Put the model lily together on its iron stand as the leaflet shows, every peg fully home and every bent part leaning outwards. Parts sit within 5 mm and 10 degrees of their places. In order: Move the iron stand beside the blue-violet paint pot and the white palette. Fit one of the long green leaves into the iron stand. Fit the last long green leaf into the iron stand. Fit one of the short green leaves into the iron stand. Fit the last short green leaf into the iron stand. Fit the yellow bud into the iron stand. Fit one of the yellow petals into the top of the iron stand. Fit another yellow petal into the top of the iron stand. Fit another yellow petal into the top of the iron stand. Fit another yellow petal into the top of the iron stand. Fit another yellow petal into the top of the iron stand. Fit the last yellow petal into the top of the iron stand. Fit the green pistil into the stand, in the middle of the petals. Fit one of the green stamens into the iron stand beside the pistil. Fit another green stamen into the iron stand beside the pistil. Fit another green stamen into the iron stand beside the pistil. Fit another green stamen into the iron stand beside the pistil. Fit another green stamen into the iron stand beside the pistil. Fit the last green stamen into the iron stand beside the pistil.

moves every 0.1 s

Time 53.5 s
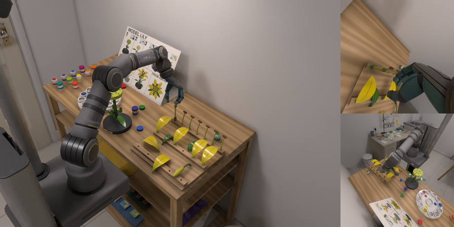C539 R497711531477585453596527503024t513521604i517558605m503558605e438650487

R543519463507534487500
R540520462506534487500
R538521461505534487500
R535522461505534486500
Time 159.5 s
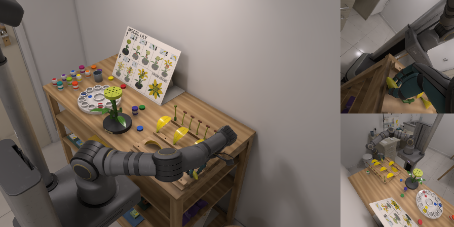C539 R518744457492599514407498464015t512527605i519556607m504554606e491677410

R500481500e498493497
R500472500e497490496
R500469500
R500471500
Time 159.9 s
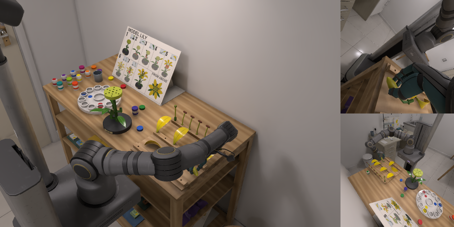C539 R518738457493599514407498464015t512527605i519556607m504554606e490675410

R500474500
R500482500
hold
hold
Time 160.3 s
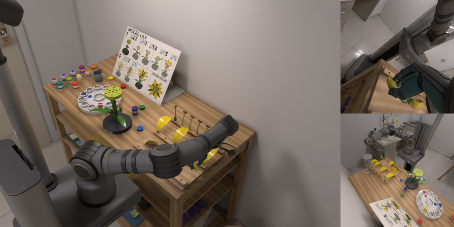C539 R518731457493599514407498464015t512527605i519556607m504554606e489672409

hold
hold
R491493503498504504500
R481488506496508508500
